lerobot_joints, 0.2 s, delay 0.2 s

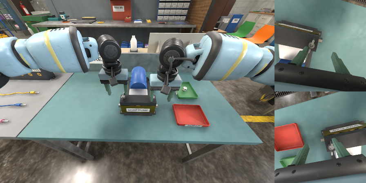R joints 132 29 -93 102 -81 91 -106, 494 -105 117, 0 -1 -100, 2 100 -1, 70. L joints 136 25 -100 92 103 -86 65, 533 96 117, -1 0 -100, 2 100 0, 70. Torso joints 335. Base. Head 0 45. Camera 219 0 438, 71 0 -71, 0 -100 0
{"right_j1.pos": 132.2, "right_j2.pos": 29.3, "right_j3.pos": -92.9, "right_j4.pos": 102.5, "right_j5.pos": -80.7, "right_j6.pos": 90.7, "right_j7.pos": -105.8, "right_grip.pos": 64, "left_j1.pos": 136.1, "left_j2.pos": 24.6, "left_j3.pos": -99.6, "left_j4.pos": 91.9, "left_j5.pos": 103.1, "left_j6.pos": -86.4, "left_j7.pos": 64.8, "left_grip.pos": 64, "t1.pos": 335.2, "forward.pos": 0.0, "left.pos": 0.0, "turn_left.pos": 0.0, "pan.pos": 0.1, "tilt.pos": 44.9}

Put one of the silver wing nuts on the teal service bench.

{"right_j1.pos": 132.2, "right_j2.pos": 30.0, "right_j3.pos": -92.8, "right_j4.pos": 103.6, "right_j5.pos": -80.6, "right_j6.pos": 90.6, "right_j7.pos": -105.4, "right_grip.pos": 64, "left_j1.pos": 135.8, "left_j2.pos": 22.5, "left_j3.pos": -99.1, "left_j4.pos": 93.3, "left_j5.pos": 102.8, "left_j6.pos": -85.9, "left_j7.pos": 68.4, "left_grip.pos": 64, "t1.pos": 335.2, "forward.pos": 0.0, "left.pos": 0.0, "turn_left.pos": 0.0, "pan.pos": 0.1, "tilt.pos": 44.9}
